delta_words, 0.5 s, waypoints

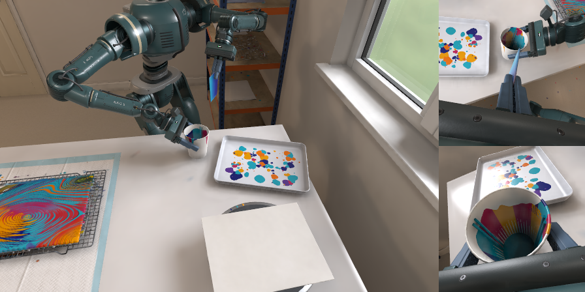R -77 710 837, 85 50 -15, -17 0 -99, 84. L -15 525 1007, -25 75 -61, -93 -1 37, 1. Camera 1634, 0 66 75, 100 -1 0

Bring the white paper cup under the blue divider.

R right 0 tipaway 0 open 26 L right 0 close 1
